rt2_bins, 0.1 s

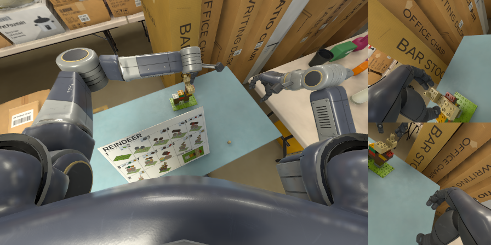R 456 -330 1018, 0 0 -100, 94 34 0, 61, tips 15 8 124, 24 85 126, 6 84 125, -10 40 66, -21 39 59. L 559 -42 1009, 6 4 -100, -99 13 -6, 43, tips 15 -18 124, 24 -76 126, 6 -76 126, -10 -41 62, -22 -40 56. Base. Head 0 66. Camera 93 -1 1508, 40 0 -91, 0 -100 0

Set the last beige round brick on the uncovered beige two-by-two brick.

0 125 114 128 128 128 128 93 128 128 128 128 128 128 128 128 128 128 128 128 128 128 128 113 117 124 128 129 130 138 128 128 128 128 128 128 128 128 128 128 128 129 128 128 129 128 128 128 128 128
